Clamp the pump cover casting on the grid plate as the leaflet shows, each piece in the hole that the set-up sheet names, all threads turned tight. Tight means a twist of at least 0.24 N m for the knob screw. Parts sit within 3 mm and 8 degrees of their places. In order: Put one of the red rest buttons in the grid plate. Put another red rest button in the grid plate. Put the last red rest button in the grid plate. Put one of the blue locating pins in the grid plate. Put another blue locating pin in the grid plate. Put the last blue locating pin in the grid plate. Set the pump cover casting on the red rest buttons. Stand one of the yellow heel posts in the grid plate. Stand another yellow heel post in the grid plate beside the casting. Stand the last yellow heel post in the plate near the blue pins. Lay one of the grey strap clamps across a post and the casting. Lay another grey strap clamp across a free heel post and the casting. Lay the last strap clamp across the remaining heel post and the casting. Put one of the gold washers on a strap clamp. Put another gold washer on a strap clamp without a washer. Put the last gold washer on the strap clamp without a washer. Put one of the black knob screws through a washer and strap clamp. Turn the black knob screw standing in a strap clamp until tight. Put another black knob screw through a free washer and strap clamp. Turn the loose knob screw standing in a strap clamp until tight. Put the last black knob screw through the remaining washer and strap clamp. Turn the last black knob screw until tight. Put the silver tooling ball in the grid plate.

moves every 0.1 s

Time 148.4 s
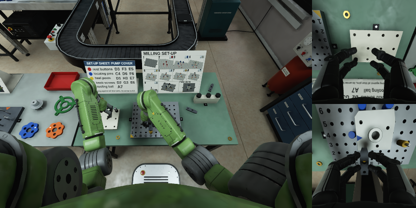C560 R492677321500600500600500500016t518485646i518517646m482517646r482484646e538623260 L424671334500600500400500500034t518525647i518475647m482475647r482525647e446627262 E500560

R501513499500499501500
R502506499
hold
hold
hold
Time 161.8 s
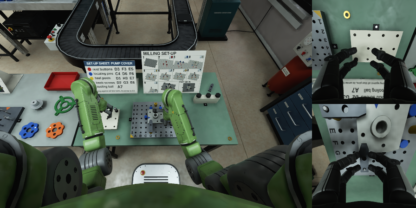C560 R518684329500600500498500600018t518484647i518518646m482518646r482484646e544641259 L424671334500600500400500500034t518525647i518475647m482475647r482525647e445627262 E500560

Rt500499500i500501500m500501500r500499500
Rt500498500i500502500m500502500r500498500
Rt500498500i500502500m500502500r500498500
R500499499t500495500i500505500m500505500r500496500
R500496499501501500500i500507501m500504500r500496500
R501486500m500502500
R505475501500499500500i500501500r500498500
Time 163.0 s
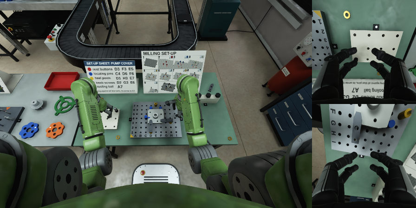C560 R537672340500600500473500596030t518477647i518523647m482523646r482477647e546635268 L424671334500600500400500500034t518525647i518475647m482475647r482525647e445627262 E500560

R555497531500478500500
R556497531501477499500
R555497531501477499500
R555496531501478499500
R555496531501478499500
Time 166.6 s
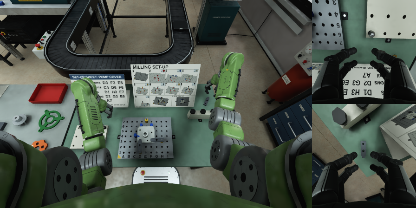C560 R592669372500600500413500550030t518477647i518523647m482523646r482477647e568618300 L424671334500600501400500500034t518525647i518475647m482475647r482525647e446627263 E500560

hold
hold
hold
hold
hold
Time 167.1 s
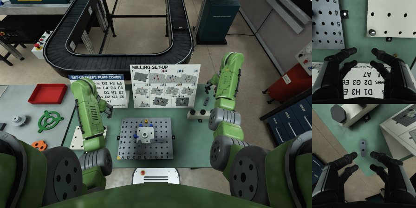C560 R591669371500600500413500550030t518477647i518523647m482523646r482477647e567618299 L424671334500600501400500500034t518525647i518475647m482475647r482525647e445627261 E500560

R499509498
R500521499
R500535498
R500541497
R500537496
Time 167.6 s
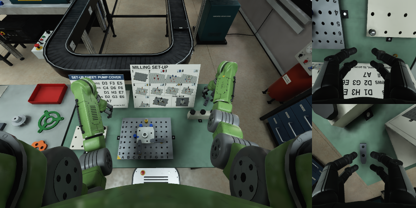C560 R591685370499600499413500550030t518477647i518523647m482523646r482477647e566621297 L424671334500600500400500500034t518525647i518475647m482475647r482525647e445627261 E500560

R500526496
R500513497501501499500
hold
hold
hold
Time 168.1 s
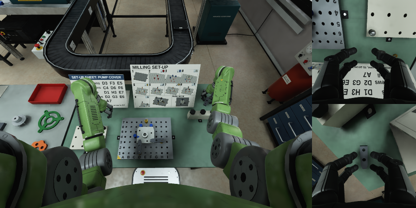C560 R592690370500600500414500551030t518477647i518523647m482523646r482477647e566623297 L424671334500600500400500500034t518525647i518475647m482475647r482525647e445627261 E500560

R500508500
R501516501
R501517501
R500514500
R500508499
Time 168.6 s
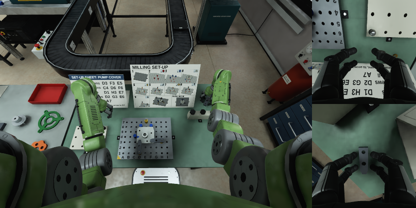C560 R592697371500600500414500551030t518477647i518523646m482523646r482477646e567622298 L424671334500600500400500500034t518525647i518475647m482475647r482525647e445627261 E500560

hold
hold
hold
Rt500503500i500498500m500498500r500502500
Rt500505500i500495500m500496500r500505500
hold
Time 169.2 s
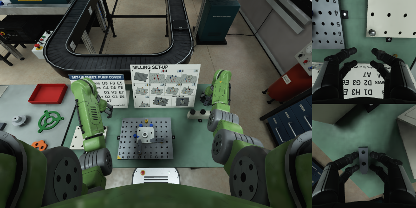C560 R592697371500600500414500551025t518479647i518521646m482521646r482480646e567622299 L424671334500600500400500500034t518525647i518475647m482475647r482525647e445627262 E500560

Rt500506500i500495500m500496500r500505500
Rt500506500i500495500m500496500r500505500
Rt500506500i500495500m500496500r500505500
Rt500502499i500498499m500499499r500502499
Rt500507497i500491497m500491497r500509497
Rt500512494i500484493m500484493r500516493
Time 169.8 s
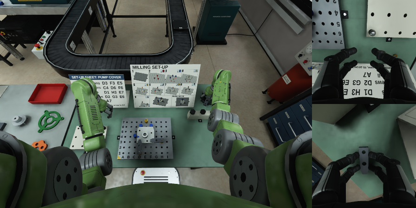C560 R592697371501600500414500551019t518483647i518518646m482518646r482483647e567622299 L424671334500600500400500500034t518525647i518475647m482475647r482525647e445627262 E500560

Rt500515494i500480492m500480492r500520492
R499500498r500519492
R499492498t500513495
R500482498
R500467499
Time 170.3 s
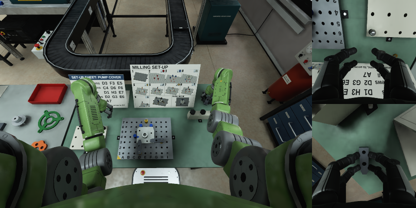C560 R592694370500600500414500551016t518484646i518517646m482517646r482484646e567622297 L424671334500600500400500500034t518525647i518475647m482475647r482525647e445627261 E500560

R500457499
R500453499
R499455499
R500463500
R500474500
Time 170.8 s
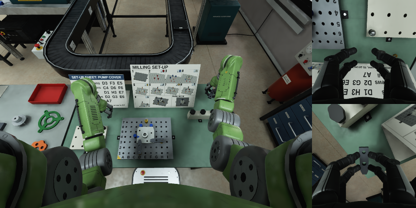C560 R592672371500600501414500551016t518484646i518517646m482517646r482484646e567620298 L424671334500600500400500500034t518525647i518475647m482475647r482525647e445627262 E500560

R500485500
hold
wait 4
R500498498
hold
hold
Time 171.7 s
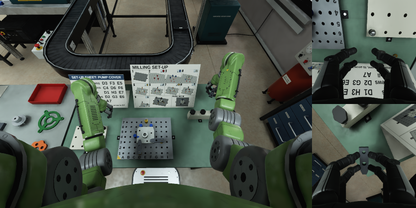C560 R592669370500600500414500551016t518484646i518517646m482517646r482484646e567619298 L424671334500600500400500500034t518525647i518475647m482475647r482525647e445627261 E500560

hold
B497502500
B486507500
B472514500
R497495493501500500500 B461519500
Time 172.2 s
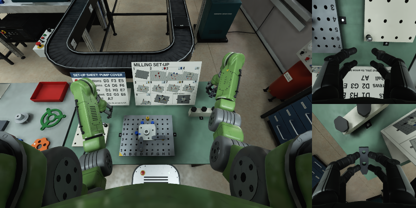C560 R591670368500600499414500551016t518484646i518517646m482517646r482484646e566618296 L423671331499600500400499500034t518525647i518475647m482475647r482525647e444627259 E500560

B455522500
B455522500
B461519500
B472514500
B486507500
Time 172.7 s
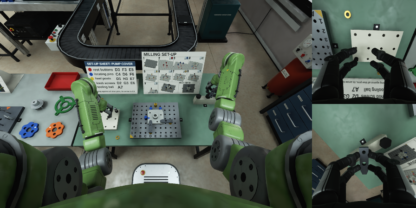C559 R593668372500600501414500551016t518484646i518517646m482517646r482484646e569619303 L425671336500600501400500500034t518525647i518475647m482475647r482525647e447627266 E500560

hold
hold
hold
R499497497
hold
